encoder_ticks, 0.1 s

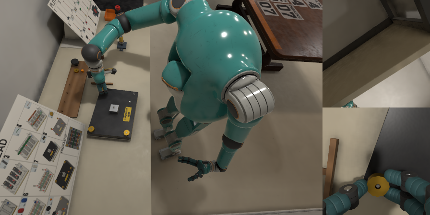R joints 57 42 -45 104 -118 101 148, 440 -155 824, -1 0 -100, -3 100 0, 17, tips 0 -18 145, 12 17 147, -12 17 146. L joints -11 4 36 25 -42 104 -107, 102 323 610, 97 -19 14, 7 81 58, 126, tips 0 75 145, 12 -74 147, -12 -74 147. Torso joints 470. Base. Camera 380 392 1544, -24 -44 -86, -95 30 12
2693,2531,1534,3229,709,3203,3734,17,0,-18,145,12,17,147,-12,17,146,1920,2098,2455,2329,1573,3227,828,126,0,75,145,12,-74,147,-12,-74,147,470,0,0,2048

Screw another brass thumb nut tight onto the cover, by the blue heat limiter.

2687,2523,1542,3231,698,3216,3818,3,0,-14,144,12,14,146,-12,15,145,1921,2099,2455,2328,1573,3227,828,126,0,75,145,12,-74,147,-12,-74,147,470,0,0,2048
